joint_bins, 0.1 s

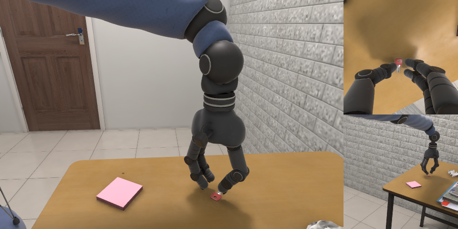R joints 85 9 -137 18 -63 42 -26, 1078 -361 42, 3 1 -100, -75 67 -2, 18, tips 0 -21 177, 15 19 178, -15 19 178. Torso joints 694. Camera 956 -762 370, 6 92 -38, 100 -6 0

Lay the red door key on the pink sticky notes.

128 128 128 127 128 128 128 30 128 128 128 128 128 128 128 128 128 128
